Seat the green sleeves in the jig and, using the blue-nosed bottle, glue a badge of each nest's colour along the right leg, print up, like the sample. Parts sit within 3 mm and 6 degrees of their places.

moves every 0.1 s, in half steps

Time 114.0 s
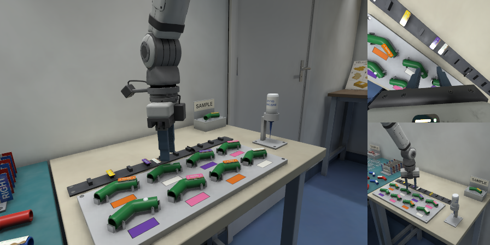C515 R488550360501600499509501600041e521416315

R461502556502402501500
R461504556502404501500
R466512550500414500500
R475524534500438500500
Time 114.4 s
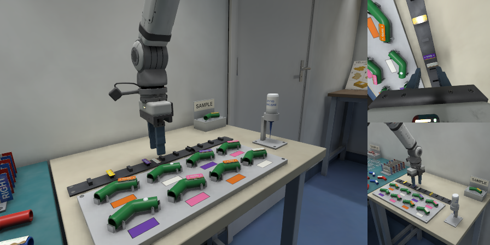C515 R481552371501600499449501586041e517422320

R486530519500464500500
hold
R499506502502496501500
hold
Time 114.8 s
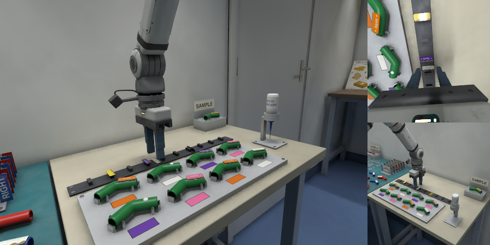C515 R479555372500600500440501580041e515426323

hold
R500512500
R501524498
R501526498
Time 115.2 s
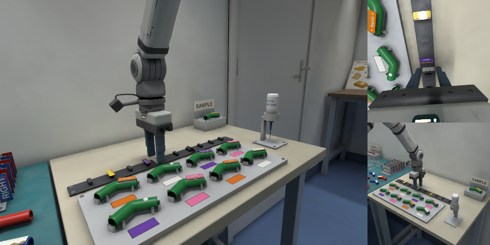C515 R480557372500600500440500580041e514427324

R500516500
hold
hold
R500502500500500500492
hold
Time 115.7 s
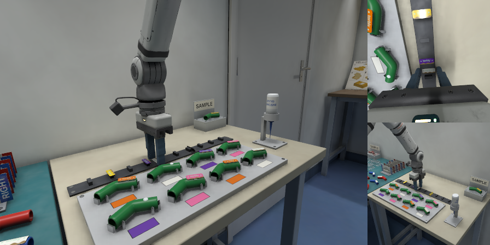C515 R480559372500600499440501580041e514428325

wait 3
R500502500500500500497
hold
R500502500500500500496
R500498500500500500509
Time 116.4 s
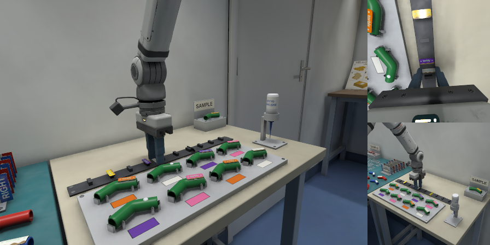C515 R480559372500600499440501580033e514428325

R500492500
R501478498500504500500
R504458495500512500500
R507452488500534500500
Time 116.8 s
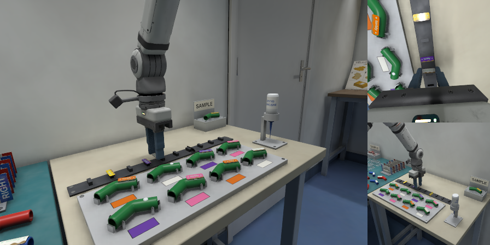C515 R480554372500600500445500583034e515426323

R513460479500564500500
R517476470498588499500
R519488467498596499500
R519496467500598500500
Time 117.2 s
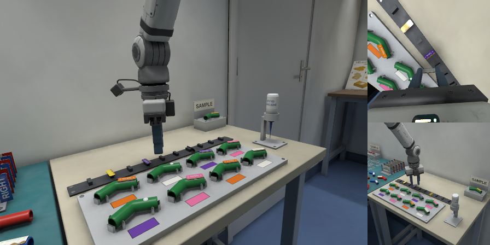C515 R483549366501600499501501600034e518419318

R521502468500598500500
R521500468500598500500
R521500468500598500500
R519498467500600500500
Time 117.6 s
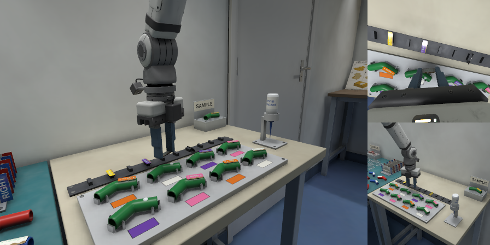C515 R488549359500600500565500576034e520416315

R519500467500600500500
R520502470500592500500
R516504475500578500500
R510508483500554500500
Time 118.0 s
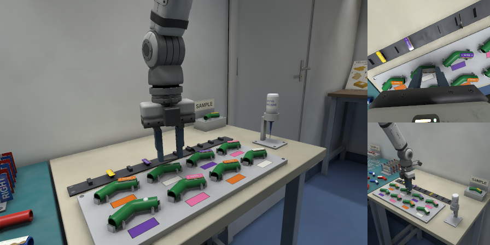C515 R491550354500600500597500526034e521413313

R504512491
R501514498
R500510500
hold
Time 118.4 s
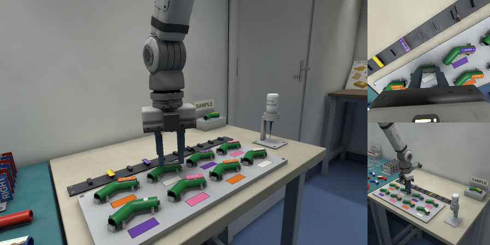C515 R491552353500600500598500521034e521414314

R500502500500502500500
hold
hold
hold
R500500500500498500510
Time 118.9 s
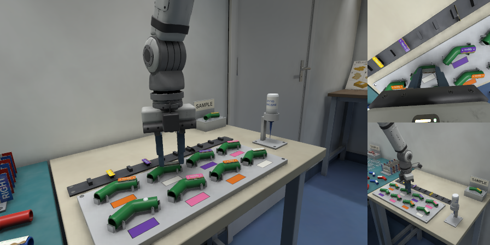C515 R491552353500600500598500520034e521415314

R500500500500500500507
hold
R500500500500500500500
R500496500
R500490500
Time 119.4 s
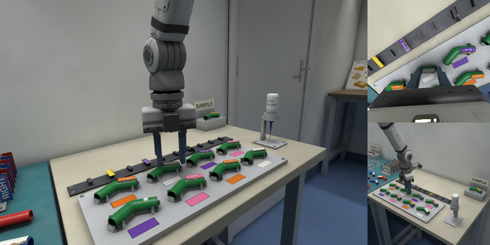C515 R491552353500600500598500520041e521414314

R498488503500488500500
R491488508500464500500
R481492516500438500500
R475496521500418500500
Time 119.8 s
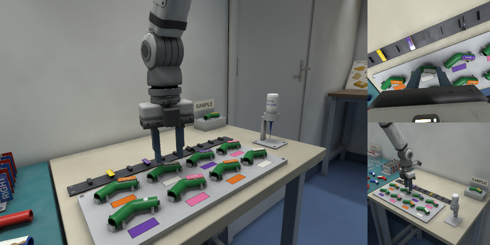C515 R489550355500600500591500542041e521414313

R472500521500408500500
R471500523500406500500
R472500521500404500500
R471500523500404500500
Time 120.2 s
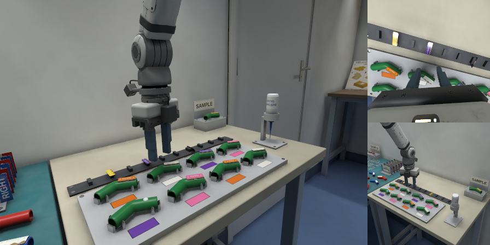C515 R484550359500600499547500588041e518417315

R472498524500404500500
R472500524500404500500
R472502524500404500500
R472506521500406500500
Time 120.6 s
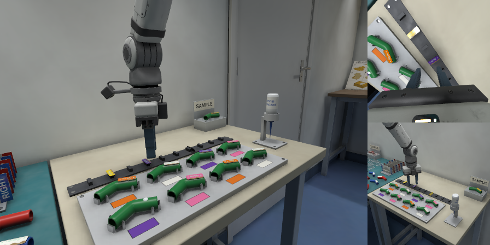C515 R478550364501600499482501598041e515420317

R476514519500420500500
R483524513500442500500
R491524508500466503500
R496514502
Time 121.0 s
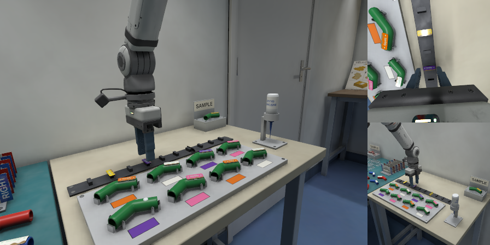C515 R474554367501600499442501581041e512425320

R500502500500496500500
hold
hold
R500508500
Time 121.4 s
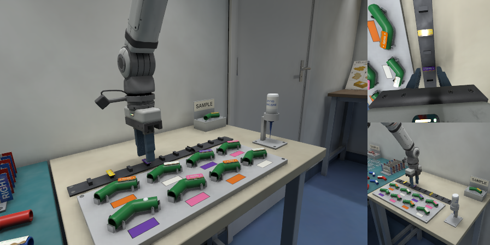C515 R474554367501600499440501580041e512425320

R500514500
R499516502
R499508502502500501492
R500504500
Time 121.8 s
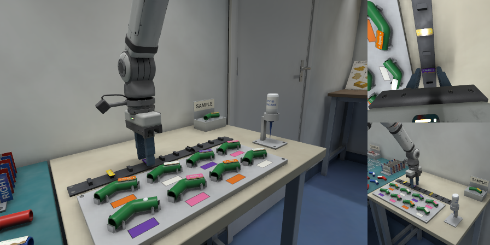C515 R474557367500600499440501580041e511427321

R501500498500500500500
hold
R500500500500500500497
R500496500
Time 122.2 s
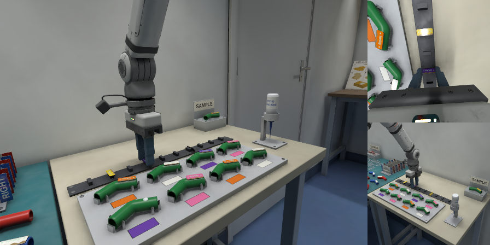C515 R474557367500600499440501580033e511427321

R501488498500502500496
R502472491500510500509
R503458480500524500500
R508462456500552500500
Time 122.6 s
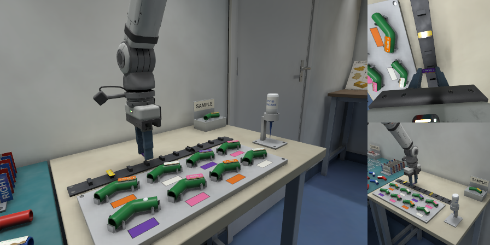C515 R474551365500600500450500587033e513423319

R511478434498580499500
R514492423498596499500
R514496421500598500500
R515498419500600500500
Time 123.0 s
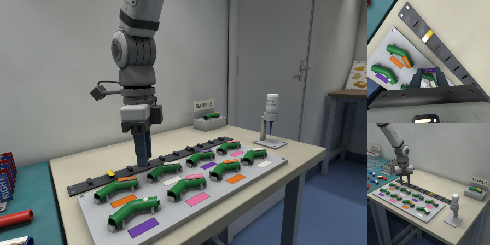C515 R477549351500600500504500600034e514416311

R515500419500600500500
R514500421500600500500
R514500421497600500500
R514498421497600500500
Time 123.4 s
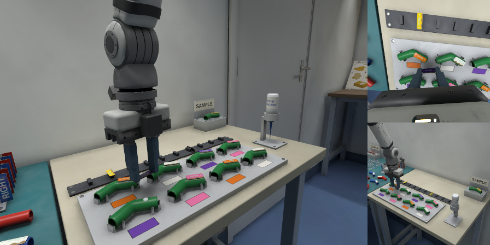C515 R480549333500600499574500568034e515411303

R514500423500596500500
R510502436500580500500
R508506452500560500500
R505510474498534499500
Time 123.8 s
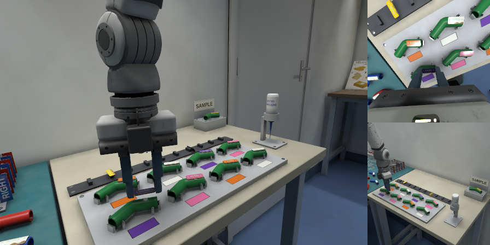C515 R483550321501600500597500523034e515408296

R503514490498514499500
R500512500
R499508502
R500504500
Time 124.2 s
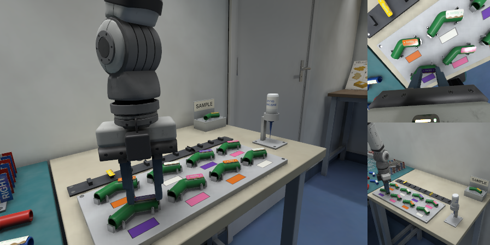C515 R482552321501600499598499520034e513409297

hold
hold
R500500500500500500510
R500500500500500500507
hold
